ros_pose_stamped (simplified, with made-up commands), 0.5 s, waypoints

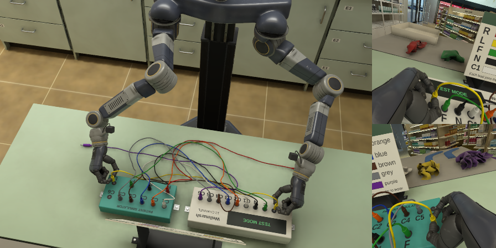R 659 -294 76, 30 64 -71, 91 -42 0, 1, tips 18 35 106, 19 57 108, 7 45 63, -10 43 56, -22 41 51. L 670 309 90, 35 -68 -65, -90 -43 -4, 1, tips 18 -35 106, 19 -57 108, 7 -45 63, -10 -43 56, -22 -42 51. Base. Camera 1362 103 1427, -60 -10 -80, -18 98 1
right_pose: {position: {x: 0.6592, y: -0.2942, z: 0.0755}, orientation: {x: -0.779, y: -0.497, z: -0.323, w: 0.207}}
right_gripper: {position: 0.0010}
right_thumb: {thumb_x: 0.0177, thumb_y: 0.0348, thumb_z: 0.1060}
right_index: {index_x: 0.0194, index_y: 0.0571, index_z: 0.1083}
right_middle: {middle_x: 0.0066, middle_y: 0.0447, middle_z: 0.0631}
right_ring: {ring_x: -0.0100, ring_y: 0.0432, ring_z: 0.0562}
right_little: {little_x: -0.0218, little_y: 0.0415, little_z: 0.0509}
left_pose: {position: {x: 0.6695, y: 0.3093, z: 0.0901}, orientation: {x: 0.763, y: -0.492, z: 0.362, w: 0.210}}
left_gripper: {position: 0.0012}
left_thumb: {thumb_x: 0.0178, thumb_y: -0.0348, thumb_z: 0.1062}
left_index: {index_x: 0.0191, index_y: -0.0573, index_z: 0.1077}
left_middle: {middle_x: 0.0067, middle_y: -0.0446, middle_z: 0.0628}
left_ring: {ring_x: -0.0101, ring_y: -0.0429, ring_z: 0.0562}
left_little: {little_x: -0.0220, little_y: -0.0420, little_z: 0.0511}
base: {forward: 0.0000, left: 0.0000, turn_left: 0.000}

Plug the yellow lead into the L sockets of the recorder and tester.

right_pose: {position: {x: 0.6596, y: -0.2952, z: 0.0711}, orientation: {x: -0.779, y: -0.498, z: -0.323, w: 0.203}}
right_gripper: {position: 0.0000}
right_thumb: {thumb_x: 0.0190, thumb_y: 0.0434, thumb_z: 0.1021}
right_index: {index_x: 0.0204, index_y: 0.0487, index_z: 0.1033}
right_ring: {ring_x: -0.0101, ring_y: 0.0435, ring_z: 0.0561}
right_little: {little_x: -0.0211, little_y: 0.0406, little_z: 0.0517}
left_pose: {position: {x: 0.6690, y: 0.3099, z: 0.0869}, orientation: {x: 0.765, y: -0.492, z: 0.359, w: 0.210}}
left_gripper: {position: 0.0000}
left_thumb: {thumb_x: 0.0191, thumb_y: -0.0443, thumb_z: 0.1009}
left_index: {index_x: 0.0203, index_y: -0.0494, index_z: 0.1031}
left_middle: {middle_x: 0.0067, middle_y: -0.0446, middle_z: 0.0627}
left_ring: {ring_x: -0.0105, ring_y: -0.0425, ring_z: 0.0559}
left_little: {little_x: -0.0213, little_y: -0.0410, little_z: 0.0512}
base: {forward: -0.0002, left: -0.0001, turn_left: 0.000}
